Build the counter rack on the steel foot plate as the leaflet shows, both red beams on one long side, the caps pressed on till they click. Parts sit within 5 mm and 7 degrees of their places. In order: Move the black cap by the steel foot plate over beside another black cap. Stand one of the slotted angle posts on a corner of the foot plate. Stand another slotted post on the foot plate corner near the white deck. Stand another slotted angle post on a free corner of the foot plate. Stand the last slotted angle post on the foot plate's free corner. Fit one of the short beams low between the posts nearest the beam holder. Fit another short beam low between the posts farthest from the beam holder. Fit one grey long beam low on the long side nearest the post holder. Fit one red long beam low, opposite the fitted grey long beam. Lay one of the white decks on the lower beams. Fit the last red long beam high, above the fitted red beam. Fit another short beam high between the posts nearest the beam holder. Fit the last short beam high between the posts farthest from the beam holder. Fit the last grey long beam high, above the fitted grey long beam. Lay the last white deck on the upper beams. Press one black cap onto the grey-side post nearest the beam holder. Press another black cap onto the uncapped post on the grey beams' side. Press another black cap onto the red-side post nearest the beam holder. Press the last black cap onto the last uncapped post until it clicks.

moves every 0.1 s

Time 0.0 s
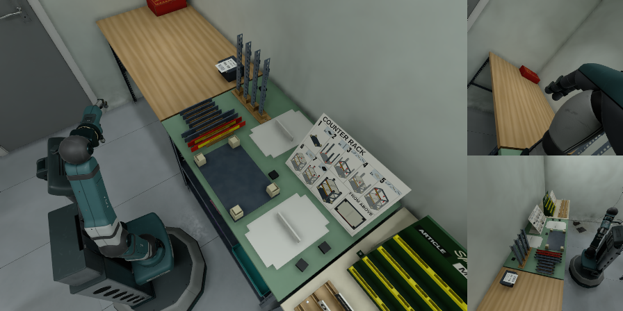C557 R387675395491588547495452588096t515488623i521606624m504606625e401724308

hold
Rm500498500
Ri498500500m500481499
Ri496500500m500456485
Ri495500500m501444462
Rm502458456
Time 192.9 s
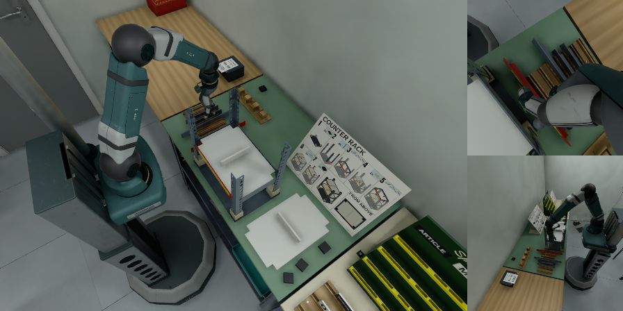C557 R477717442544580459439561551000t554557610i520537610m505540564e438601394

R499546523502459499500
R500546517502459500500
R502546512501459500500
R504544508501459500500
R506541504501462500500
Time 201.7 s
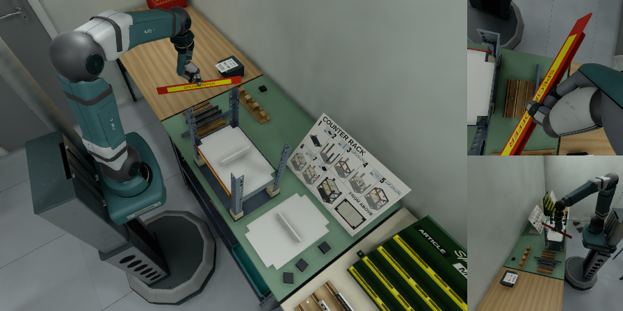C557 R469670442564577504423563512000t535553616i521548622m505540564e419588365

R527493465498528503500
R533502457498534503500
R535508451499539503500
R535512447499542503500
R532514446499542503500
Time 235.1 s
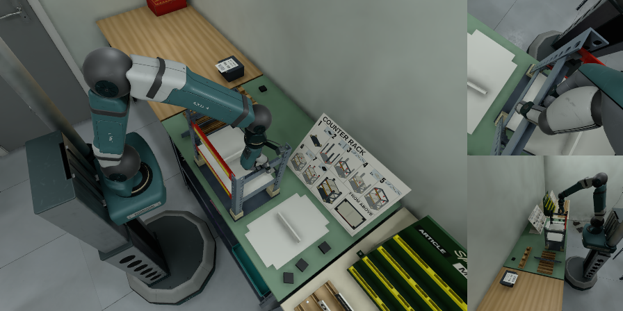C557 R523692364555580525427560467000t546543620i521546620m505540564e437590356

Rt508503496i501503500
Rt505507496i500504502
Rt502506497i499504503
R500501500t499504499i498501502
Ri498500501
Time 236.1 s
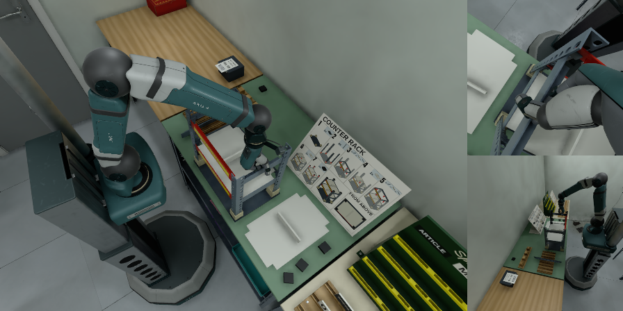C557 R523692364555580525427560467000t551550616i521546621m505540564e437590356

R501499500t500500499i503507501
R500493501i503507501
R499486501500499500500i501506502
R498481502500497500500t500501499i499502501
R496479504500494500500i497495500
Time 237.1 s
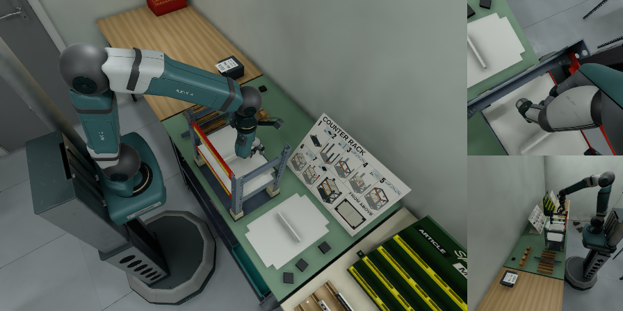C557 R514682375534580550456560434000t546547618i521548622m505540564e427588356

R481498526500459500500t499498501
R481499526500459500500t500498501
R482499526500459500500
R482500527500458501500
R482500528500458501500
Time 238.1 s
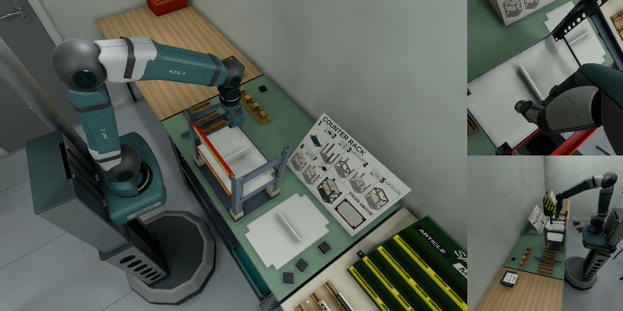C557 R490681405452580536563560451000t546545619i521548622m505540564e423587358

R479500534500459500500
R479500536500460500500
R479500537500460500500
R478501540500459500500
R478502542500459500500
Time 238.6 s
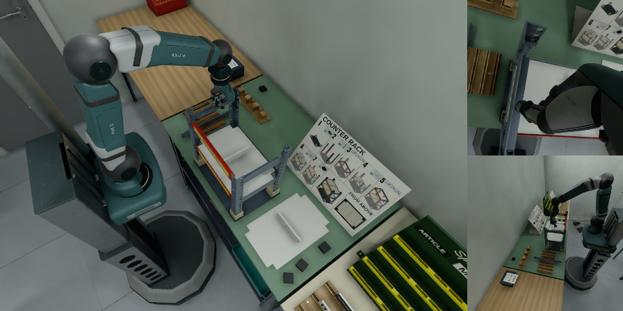C557 R478682423440579494579561507000t546545619i521548622m505540564e426588364

R480506541500459500500
R483509538501459500500
R486513534501460500500
R487517530501460500500
R489520527500459500500
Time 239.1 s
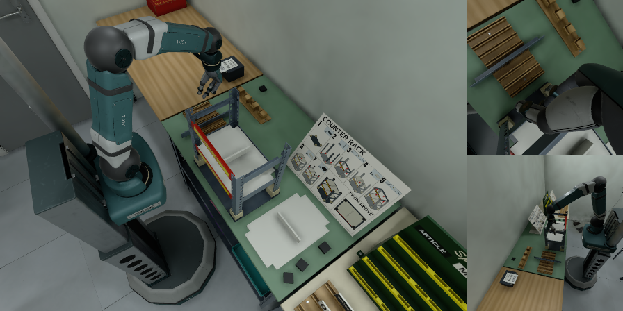C557 R470688439460579454553561559000t546545619i521548622m505540564e430592377

R491523525501459500500
R493526522501460500500
R493529521501459500500
R494531520500459500500
R494532519501459500500
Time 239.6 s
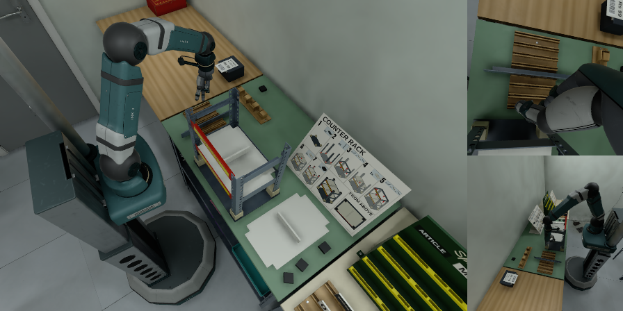C557 R467703450501579439498561579000t546545619i521548622m505540564e434598390

R495534518501459500500
R495534517501459500500
R495535517500459500500
R496535517500459500500
R497536516501459500500
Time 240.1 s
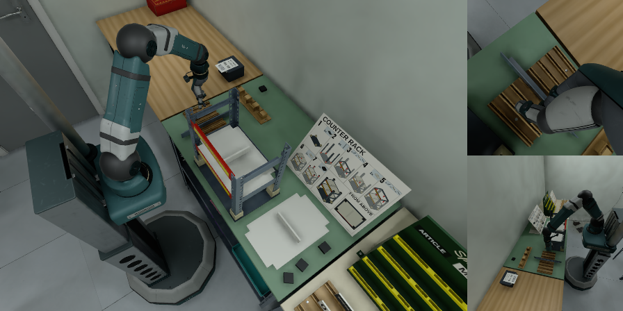C557 R466721460542580456444560557000t546545619i521548622m505540564e435606404

R497536516501459500500
R498536515501459500500
R498537514500459500500
R499537514500459500500
R500537514501459500500
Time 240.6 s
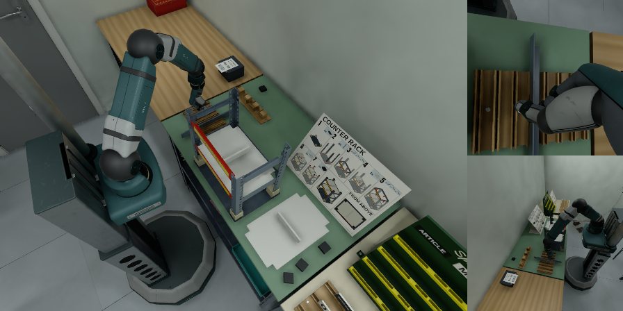C557 R466741469560580496420560504000t546545619i521548622m505540564e436617415

R500535513501462500500
R500531512500466500500
R500522509500475500500
R500514505501484500500
R501506502501492500500
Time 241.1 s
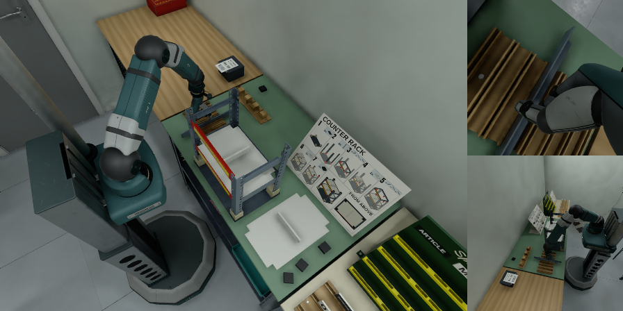C557 R466753475555580524427560468000t546545619i521548622m505540564e437626421

hold
hold
R500499500
hold
hold
Rt498509496
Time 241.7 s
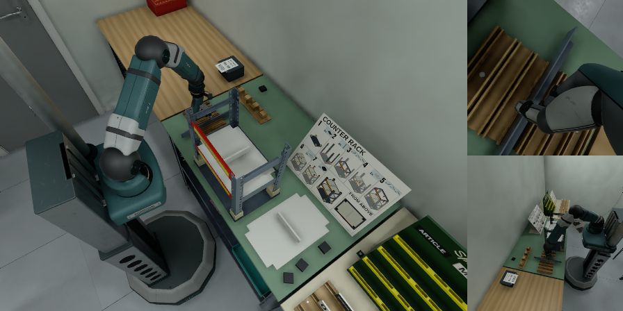C557 R466753475555580525427560467000t546545619i521548622m505540564e437626421

hold
hold
hold
hold
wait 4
R500503500
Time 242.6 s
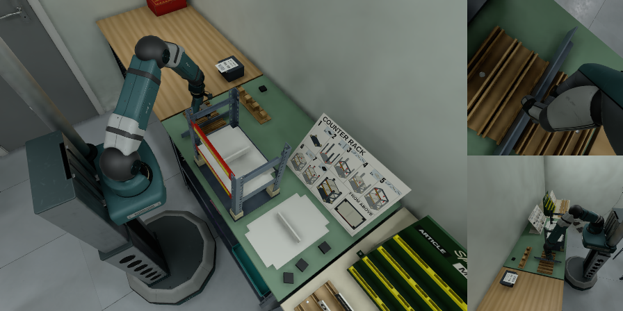C557 R466753475555580525427560467000t544554615i521548622m505540564e437626421

R500507500
R499512501
R499516501
R499517501
R500516500
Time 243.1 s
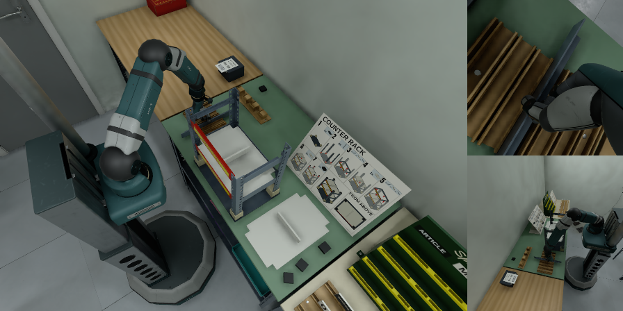C557 R465760476555580525427560467000t544554615i521548622m505540564e438631424

R500511499
R501507498
hold
hold
R500500500
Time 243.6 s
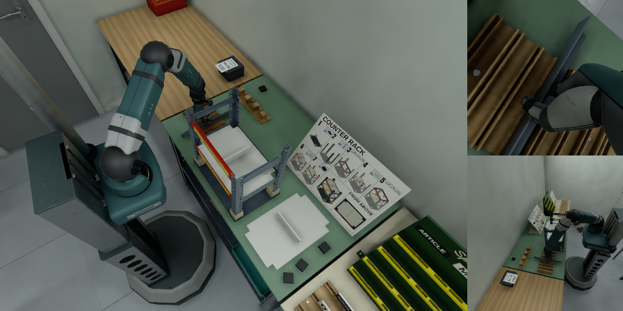C557 R466763475555580525427560467000t544554615i521547622m505540564e439633425

hold
hold
Rt489501502
Rt484501502
Rt484501502
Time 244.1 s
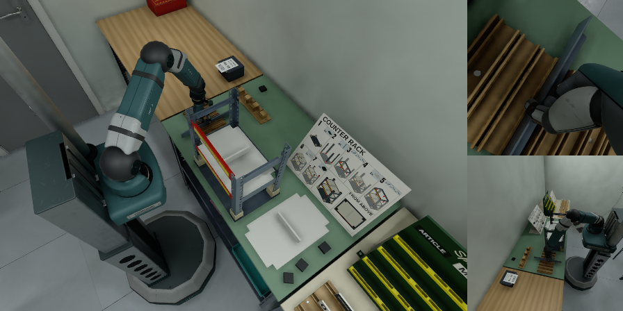C557 R466763475555580525427560467000t536554617i521547622m505540564e439633425

Rt481502500
Rt481504499i500500499
hold
Rt482505498
Ri501499499
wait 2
R500496499
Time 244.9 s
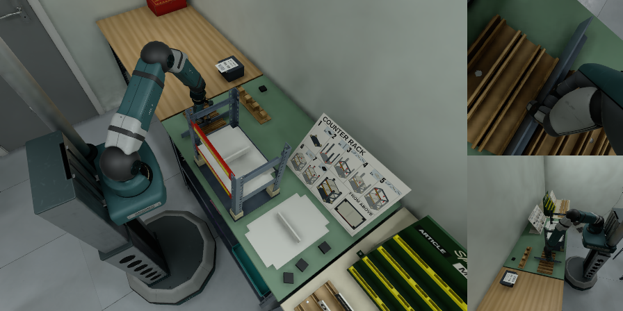C557 R466763475555580525427560467000t534554617i521548621m505540564e439633425

R501491498
R501480497i500499500
R502470498
R503467498500502500500
R505467498500505500500
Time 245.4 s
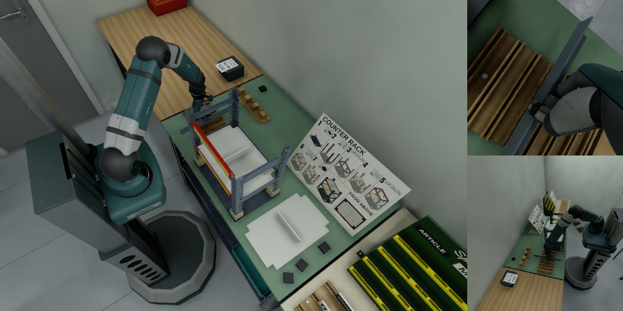C557 R467752474555580525427560468000t533555617i520549622m505540564e438625421

R512464496499511500500
R519458495499518500500
R527449493500524500500
R532442492500528500500
R535439491499531500500
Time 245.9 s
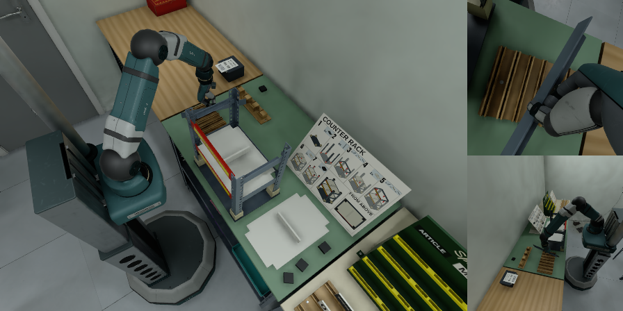C557 R478729471560580504420560495000t533555617i520549622m505540564e440614411

R535440490499532500500
R536440490500533500500
R536439490500534500500
R536438488500537500500
R534440487500539500500
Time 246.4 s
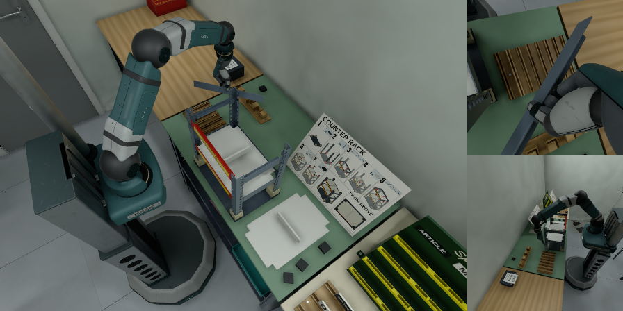C557 R497697464551580468432560542000t533555617i520549622m505540564e445609402

R531442485500542500500
R526446483500544500500
R518455481500546500500
R510465479500546500500
R503476478501546500500
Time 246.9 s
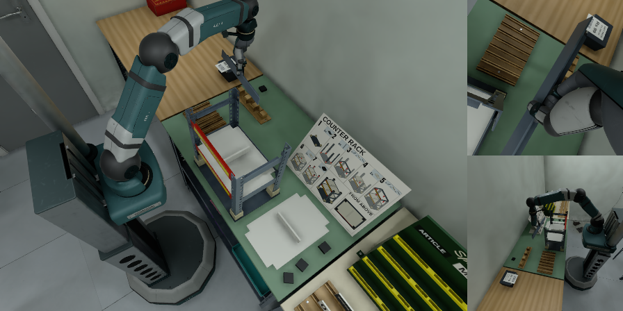C557 R507671454513580441483560578000t533555617i520549622m505540564e450608396

R499484477501547499500
R497491476501547500500
R496495476500546500500
R496497476500546500500
R495499475500546500500
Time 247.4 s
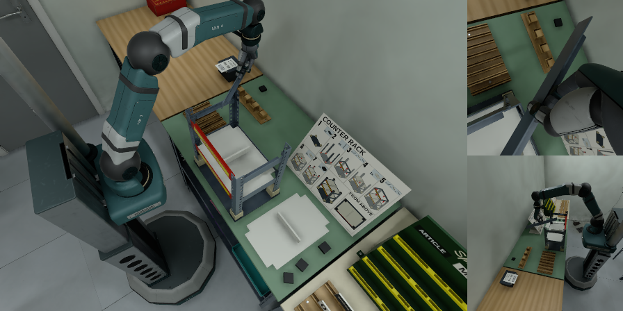C557 R504667442465580452547559565000t533555617i520549622m505540564e447600385

R495501474500547500500
R494502474500546500500
R494503473500546500500
R494504473500546500500
R494505472500546500500
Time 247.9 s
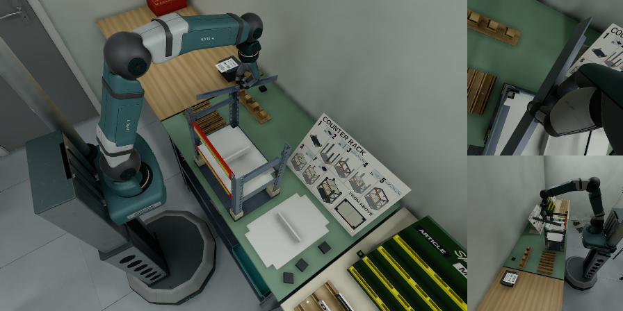C557 R501669430441580495580560508000t533555617i520549622m505540564e439593373

R494506472500546500500
R495507471500546501500
R497508470500546501500
R502512467500545500500
R507514466500543500500
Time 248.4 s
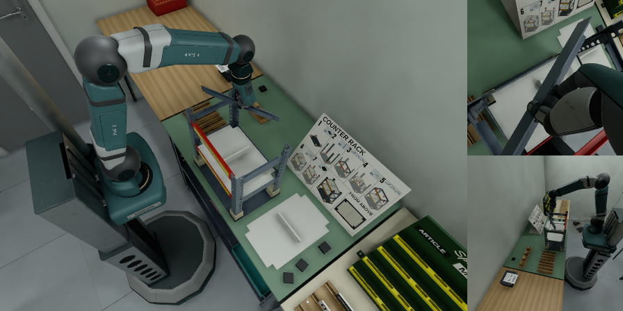C557 R500673416456580541559560446000t533555617i520549622m505540564e430589364

R513516468500535500500
R518516472500525500500
R517513480500515500500
R512509488500508500500
R506504495
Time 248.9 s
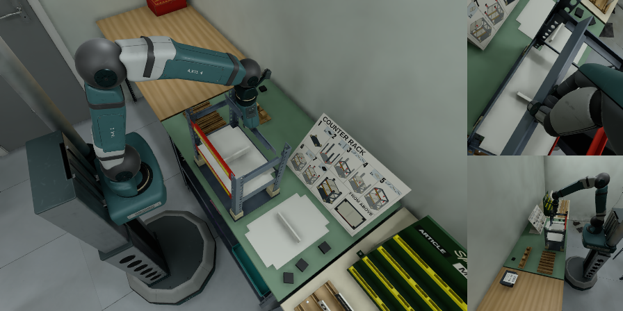C557 R508681404476580555532560427000t533555617i520549622m505540564e432589362

hold
hold
hold
R503500502t489502500i500499500
R507502504
R513505508500499500500
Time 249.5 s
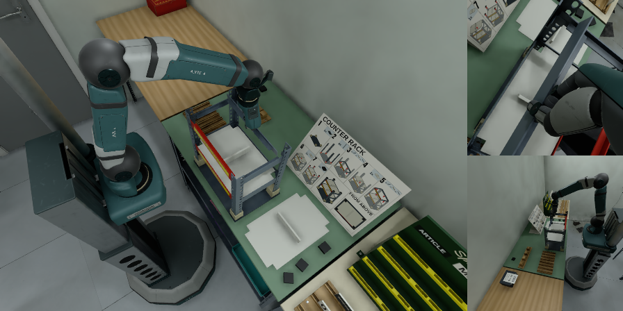C557 R510682404476580555531560427000t533555617i520549622m505540564e434590362

R517506511
R517505511500499500500i501498499
R515503509t492501500
R511503507
R508504505
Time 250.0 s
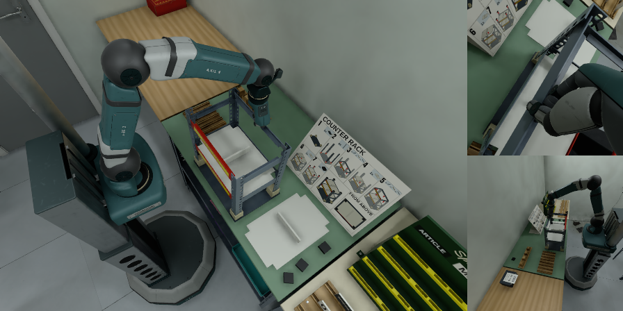C557 R518684410475580555532560427000t534555617i520549622m505540564e442593367

R505507503
R503508502
R503509502
R505508503
R505508503
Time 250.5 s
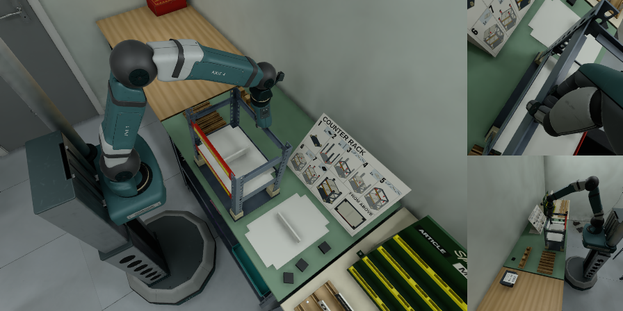C557 R520689411475580555532560427000t535554617i520549621m505540564e446594368

R503508502
R500507500
R499504499t493501500
R498501498
R497500498
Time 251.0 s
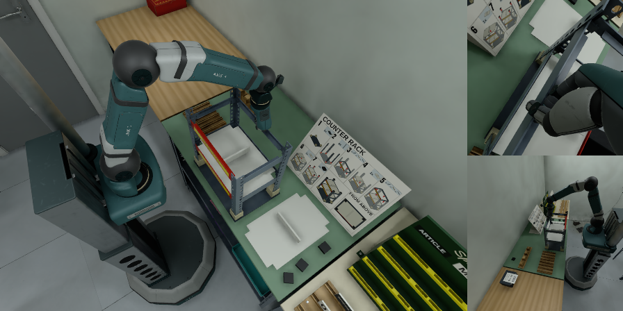C557 R519692411475580555533560427000t535554617i520548621m505540564e446595368

hold
R499499499
hold
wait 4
Rt510493502i500498500
Rt510490503
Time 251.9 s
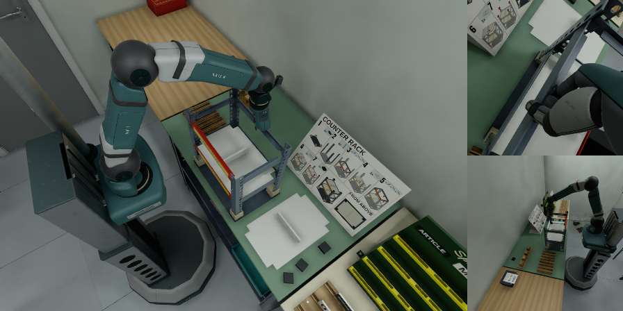C557 R519692410475580555532560427000t537553617i520548622m505540564e446594368

Rt511487503i501497499
R500501500t508495500
Rt506502497i500500499
Rt503506497i499502500
Ri499504501
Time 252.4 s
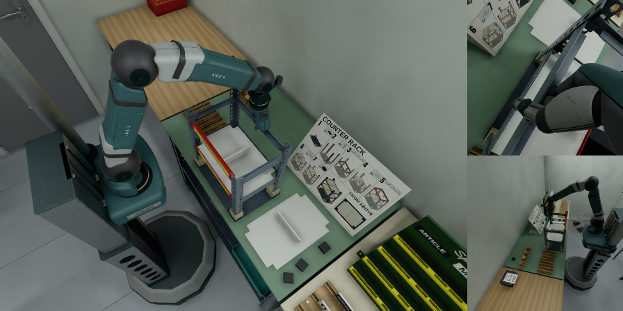C557 R519692410476580555533560427000t550546617i521546620m505540564e446594368

Rt499503499
Ri500500501
hold
Ri501498500
hold
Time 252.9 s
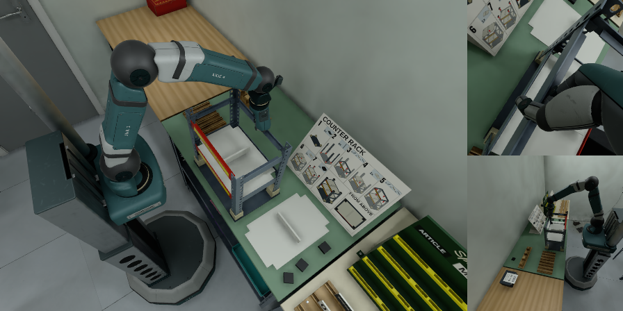C557 R519692410476580555533560427000t549549616i520547622m505540564e446594368

hold
R499492500i500500499
R498483499
R499474496i499501500
R502469490t499499501
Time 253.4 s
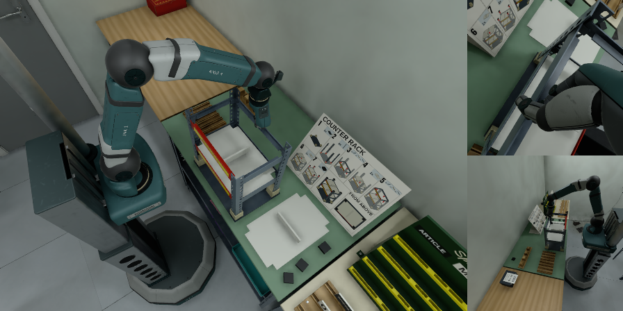C557 R518686410476580555533560427000t549549616i521547621m505540564e443593367

R511469474t498499502
R520473458t497499502
R526480445
R528487438t498499501
R528496435500499500500
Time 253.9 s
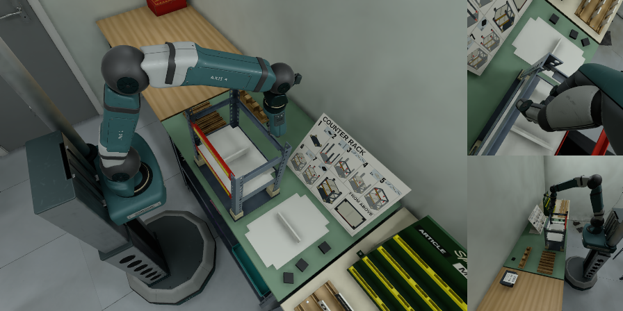C557 R529673387476580555533560427000t546548618i520547621m505540564e444593360

R527505436
R523520444
R518535454500499500500
R512550465
R509561471
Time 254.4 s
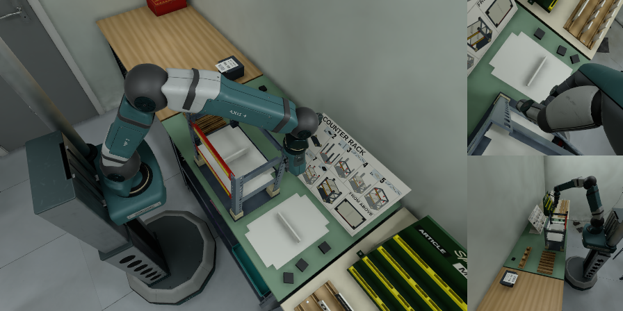C557 R540686361474580555534560428000t545547619i520547621m505540564e456598353

R508566475
R508568477
R507569477
R507569478
R507569479500499499500
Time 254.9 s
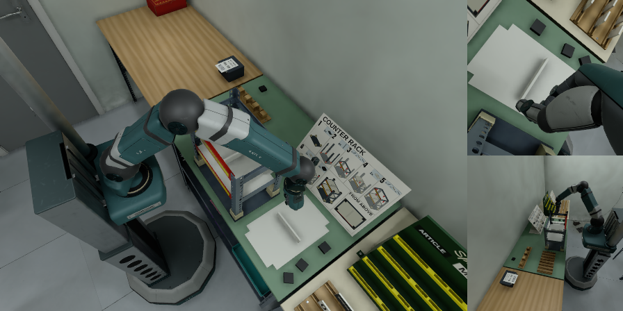C557 R544720348474580555533560428000t545547619i520547621m505540564e472611347

R507568480
R506564481
R505556484
R503541488
R502526493
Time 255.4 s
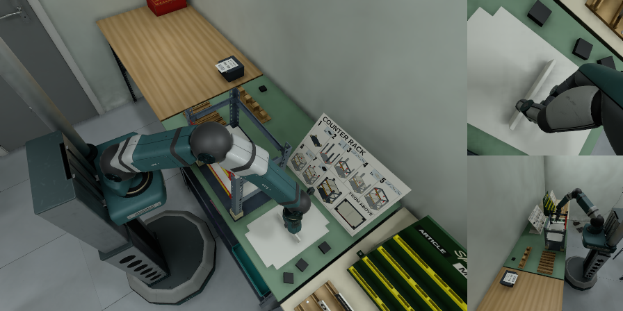C557 R548750339473580554534560428000t545547619i520547621m505540564e486629341

R501512497
hold
hold
hold
Rt504509494i500494495
Rt506510493
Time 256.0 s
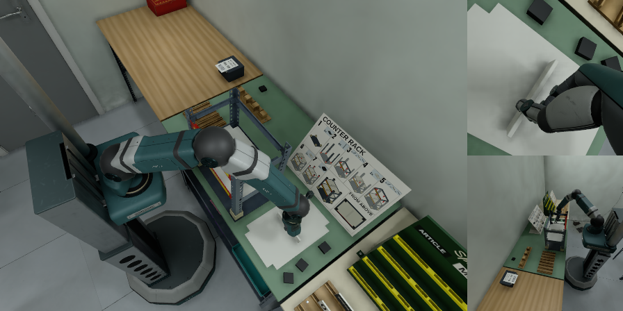C557 R548753338474580554535560428000t546548618i520546620m505540564e487631340

Ri500494495
Rt505504496i500495494
Rt504501498
Ri500497495
hold
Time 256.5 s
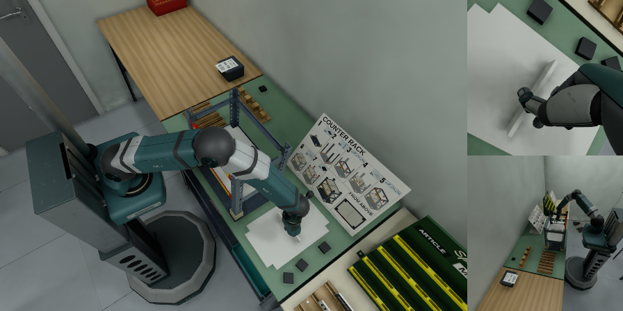C557 R548753338474580554535560428000t554556611i520537610m505540564e487631340

hold
hold
R500504500
R500508500
R500514500
R501518500
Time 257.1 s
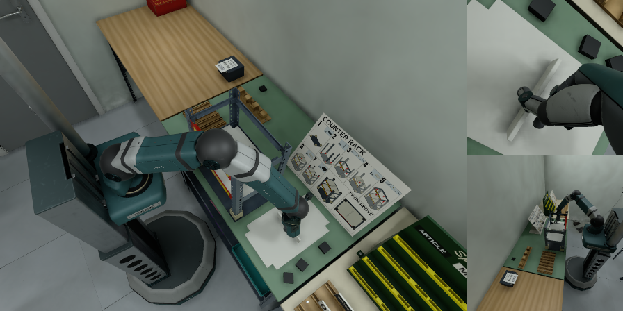C557 R548758338474580554535560428000t555557611i520537610m505540564e488633340

R500520500
R500519500
R500516500
R500511500
Ri499499500
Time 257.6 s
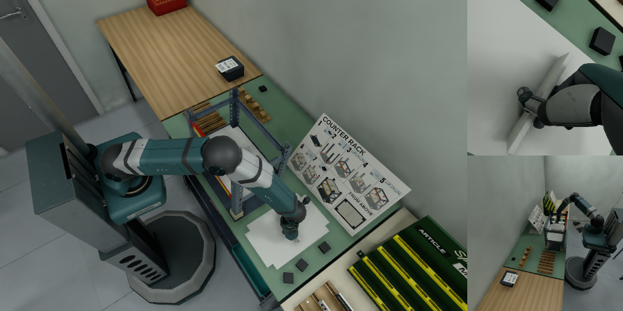C557 R548766338474580554534560428000t555557611i520537610m505540564e491640339

R500502500
R500500500
hold
Rt489504501i501500500
Rt477507501i501501500
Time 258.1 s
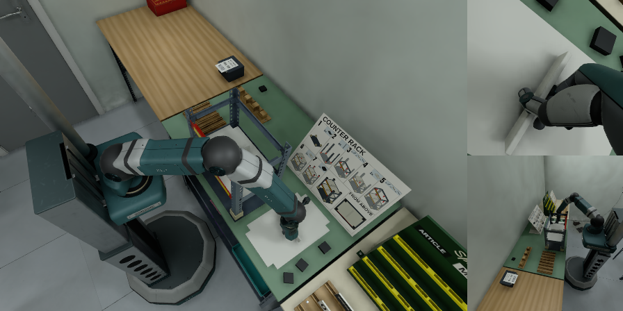C557 R548766338474580554535560428000t549558612i520536610m505540564e491640339

Rt478506501
Rt476506498
Rt476504499
Rt475502500i499500499
Rt477500501
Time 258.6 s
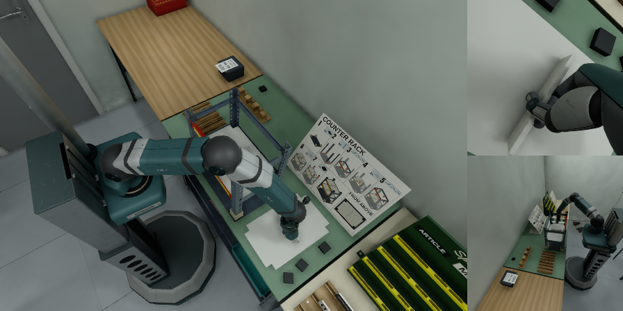C557 R548766338474580554535560428000t543559611i520537610m505540564e491640339

Rt479499502
Rt479501501
hold
hold
R500493500
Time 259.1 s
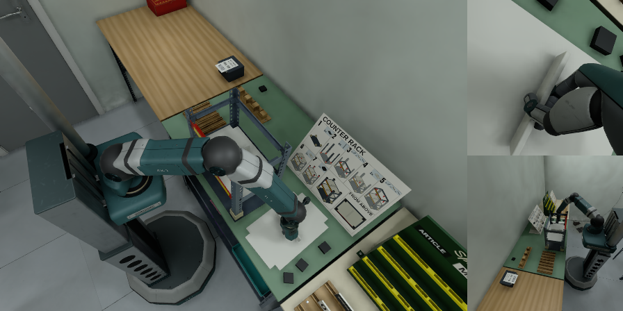C557 R548766338474580554534560428000t543556611i519536608m505540564e491640339

R500486500
R500473500
R500463499
R502454498500499500500
R504449497500497500500
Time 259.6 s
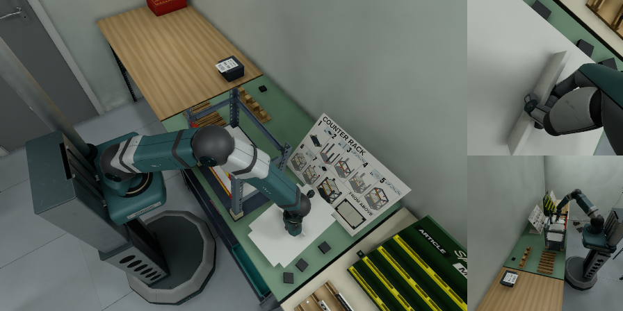C557 R548748338473580554535560428000t543556610i519537609m505540564e486630340

R505441497500495500500
R505436497500495500500
R506432496500495500500
R507432496500494500500
R507432496500493500500
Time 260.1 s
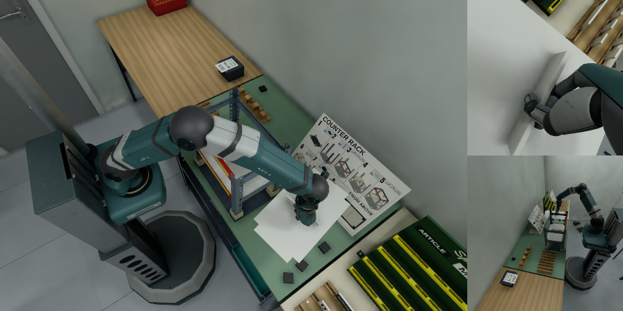C557 R551715336469580551542560432000t543556610i519536609m505540564e476615341

R506432497500493501500
R503432499500492501500
R501433502500490500500
R496435508500486500500
R490439515500483500500
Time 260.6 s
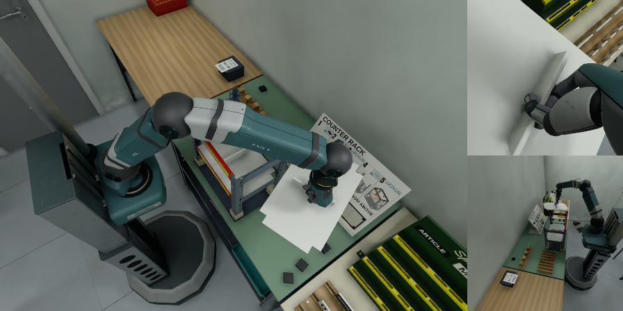C557 R551680337459580544555560441000t543556610i519536609m505540564e468607343

R482452522500481500500
R475465528500478500500
R467479536500475501500
R461487544500472500500
R456492548500470500500
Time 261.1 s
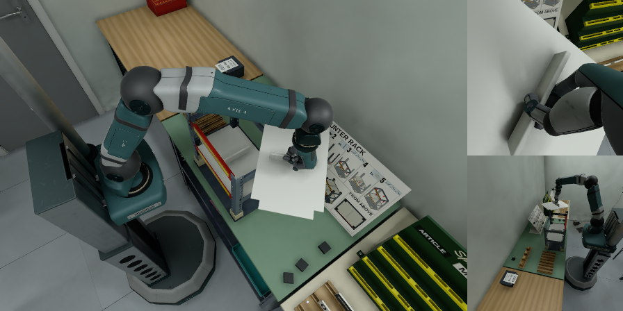C557 R534666354445580522575560470000t543556610i519536609m505540564e454597351

R454493550500469500500
R454494550500468500500
R454495550500469500500
R455499549500470500500
R457503546500472500500
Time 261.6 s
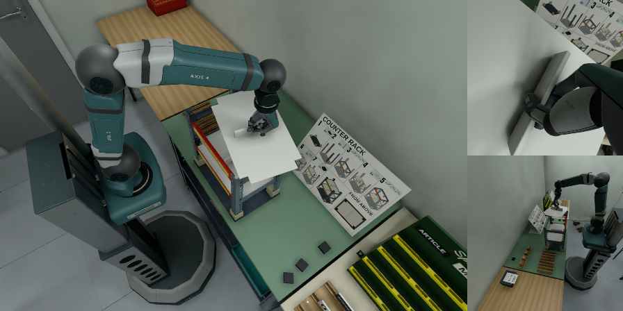C557 R509664378442580489579559515000t543556610i519536609m505540564e433589357

R464510538500476501500
R472514529500481501500
R483514519500488501500
R490511511500493500500
R495506504
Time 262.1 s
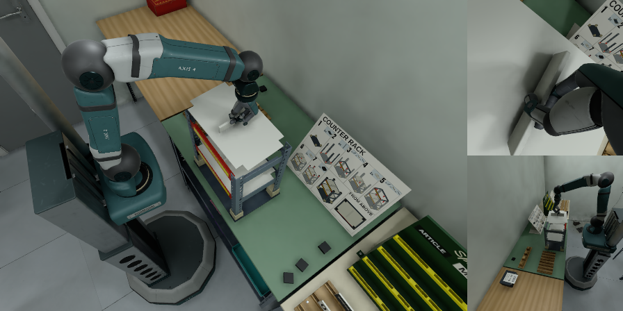C557 R498670388446580474572560535000t543556610i519536609m505540564e427588359

hold
R500500500
hold
hold
hold
R500499499501502499500
